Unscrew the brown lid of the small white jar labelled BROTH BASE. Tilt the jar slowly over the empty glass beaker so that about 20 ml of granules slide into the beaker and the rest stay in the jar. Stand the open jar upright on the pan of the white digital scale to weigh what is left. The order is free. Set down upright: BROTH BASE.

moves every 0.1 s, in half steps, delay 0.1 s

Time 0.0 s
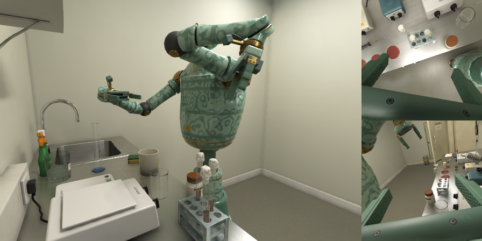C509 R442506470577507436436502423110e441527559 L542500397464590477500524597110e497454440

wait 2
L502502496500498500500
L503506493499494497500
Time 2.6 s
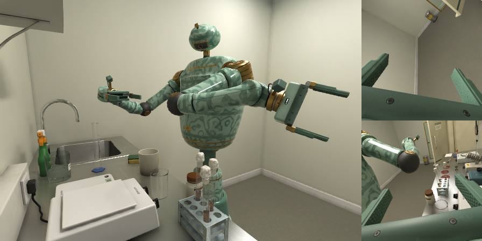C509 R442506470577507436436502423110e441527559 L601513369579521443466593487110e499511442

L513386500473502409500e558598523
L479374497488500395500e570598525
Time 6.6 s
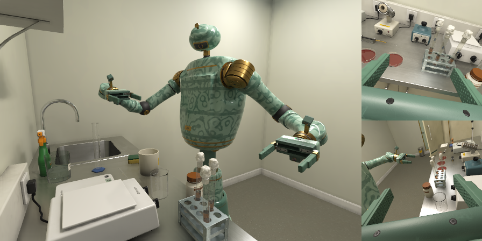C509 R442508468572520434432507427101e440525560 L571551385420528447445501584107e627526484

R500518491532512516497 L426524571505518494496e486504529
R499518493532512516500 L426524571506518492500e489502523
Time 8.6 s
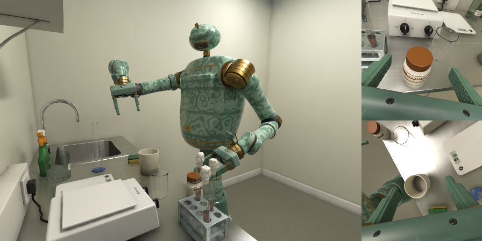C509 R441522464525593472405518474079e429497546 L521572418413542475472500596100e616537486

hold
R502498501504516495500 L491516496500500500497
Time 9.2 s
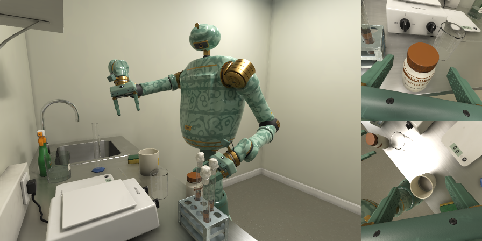C509 R441522464525593472403526500079e430498546 L516580416413542475472500596089e612540483

R500500500516562481500 L477550489498500499495
R502498501518562482500e507518495 L485540495
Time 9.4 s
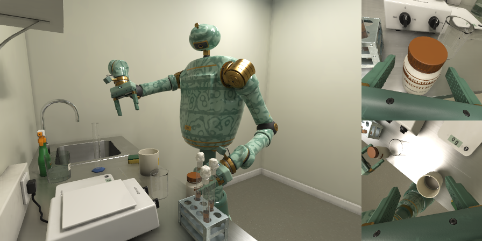C509 R441522464525593472408532523079e430499546 L513586415413542475472500596084e608544481

R502498501518562482500 L491532496500500500460
R500500500518562482500 L496518500501500498460
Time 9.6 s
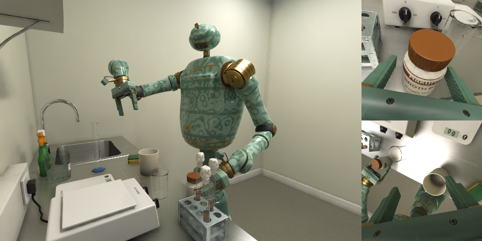C509 R441522464525593472418536545079e431500545 L512590414413542475473500596069e606545479

R500500500518562482500e503506499 L500510500501500498460
R500500500518560482500 L502510501501500498490
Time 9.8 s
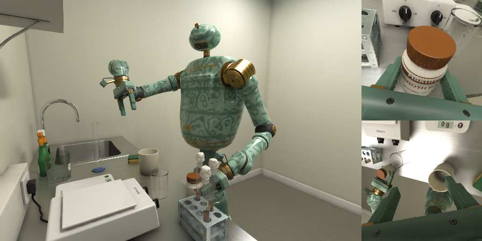C509 R441522464525593472434537565079e432502544 L511591414413541475472501596062e605546479

R498500499515560483500e500500500 L502510501501500498490
R499500497516562481500 L502510501502500496490
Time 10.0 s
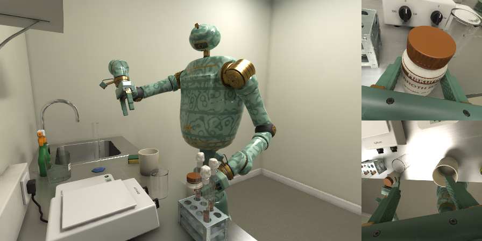C509 R441522464525593472452537580079e432502544 L511591414412541475472500596062e605546479

R501500498518562482500e500502500 L502506501
R501500498518560482500e497496501 L505484504502502496500
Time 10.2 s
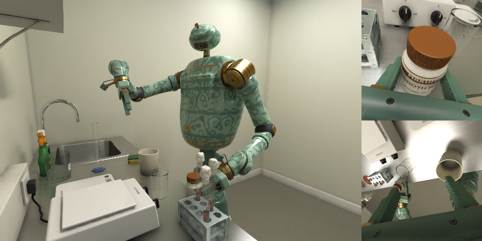C509 R441522464525593472474534590079e432503544 L511591414412541475472500596062e605546479

R500498500518562482500 L511456510503504495500
R499498502516562481500e498496504 L514422513501506494500e527478508
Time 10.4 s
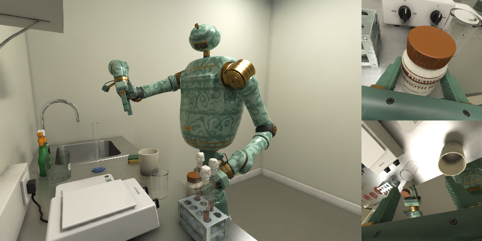C509 R441522463525593472497529596079e432502544 L512589414413543476473500596062e606546479

R502498501516562481500 L514404518501508494500e529478505
R501498503516560481500e500498500 L493404528499516493500
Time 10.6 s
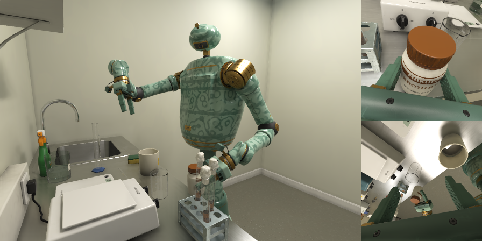C509 R441522464525593472521523595079e432502544 L514580416414545478475500597062e609544480

R502500501518562482500 L467416537498524490500
R498500499518562482500e500500500 L443438544498532490500
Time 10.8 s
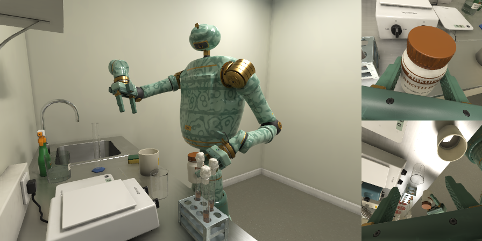C509 R441522464525593472542515589079e432502544 L512570419414548483482501598062e612542479

R501502498516562481500e497498501 L431460547498534490500
R500500500516560481500 L424476548496536489500
